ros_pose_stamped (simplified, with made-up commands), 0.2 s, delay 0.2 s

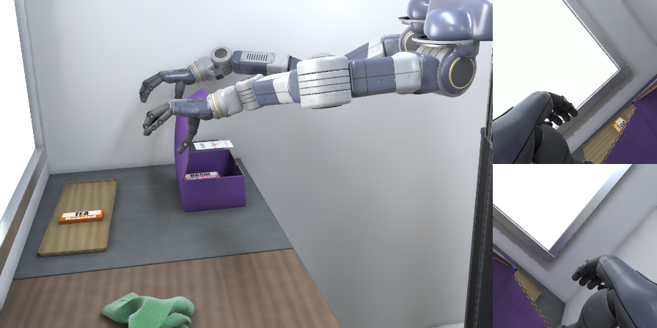R 824 -191 217, 49 26 -83, 71 43 56, 70, tips 15 4 125, 21 89 126, 4 89 126, -12 90 122, -27 90 109. L 693 173 220, 55 10 -83, -83 -7 -56, 70, tips 15 -4 125, 21 -89 126, 4 -89 125, -13 -90 122, -27 -88 110. Base. Camera 271 1506 610, 16 -94 -31, -99 -16 -3
right_pose: {position: {x: 0.8244, y: -0.1908, z: 0.2170}, orientation: {x: 0.476, y: 0.830, z: 0.248, w: 0.156}}
right_gripper: {position: 0.0700}
right_thumb: {thumb_x: 0.0149, thumb_y: 0.0042, thumb_z: 0.1245}
right_index: {index_x: 0.0210, index_y: 0.0893, index_z: 0.1257}
right_middle: {middle_x: 0.0039, middle_y: 0.0891, middle_z: 0.1255}
right_ring: {ring_x: -0.0125, ring_y: 0.0897, ring_z: 0.1217}
right_little: {little_x: -0.0272, little_y: 0.0895, little_z: 0.1091}
left_pose: {position: {x: 0.6930, y: 0.1728, z: 0.2199}, orientation: {x: -0.709, y: 0.641, z: -0.179, w: 0.231}}
left_gripper: {position: 0.0698}
left_thumb: {thumb_x: 0.0147, thumb_y: -0.0044, thumb_z: 0.1247}
left_index: {index_x: 0.0211, index_y: -0.0892, index_z: 0.1256}
left_middle: {middle_x: 0.0039, middle_y: -0.0893, middle_z: 0.1251}
left_ring: {ring_x: -0.0129, ring_y: -0.0899, ring_z: 0.1219}
left_little: {little_x: -0.0266, little_y: -0.0878, little_z: 0.1095}
base: {forward: 0.0000, left: 0.0000, turn_left: 0.000}

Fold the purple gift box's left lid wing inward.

right_pose: {position: {x: 0.8170, y: -0.1926, z: 0.2172}, orientation: {x: 0.473, y: 0.827, z: 0.255, w: 0.165}}
right_gripper: {position: 0.0706}
right_thumb: {thumb_x: 0.0150, thumb_y: 0.0042, thumb_z: 0.1245}
right_index: {index_x: 0.0210, index_y: 0.0895, index_z: 0.1257}
right_middle: {middle_x: 0.0042, middle_y: 0.0895, middle_z: 0.1255}
right_ring: {ring_x: -0.0124, ring_y: 0.0899, ring_z: 0.1217}
right_little: {little_x: -0.0275, little_y: 0.0915, little_z: 0.1089}
left_pose: {position: {x: 0.6861, y: 0.1706, z: 0.2192}, orientation: {x: -0.706, y: 0.640, z: -0.184, w: 0.243}}
left_gripper: {position: 0.0696}
left_thumb: {thumb_x: 0.0148, thumb_y: -0.0045, thumb_z: 0.1247}
left_index: {index_x: 0.0211, index_y: -0.0887, index_z: 0.1255}
left_middle: {middle_x: 0.0040, middle_y: -0.0894, middle_z: 0.1251}
left_ring: {ring_x: -0.0129, ring_y: -0.0900, ring_z: 0.1219}
left_little: {little_x: -0.0275, little_y: -0.0914, little_z: 0.1081}
base: {forward: -0.0001, left: 0.0000, turn_left: 0.000}
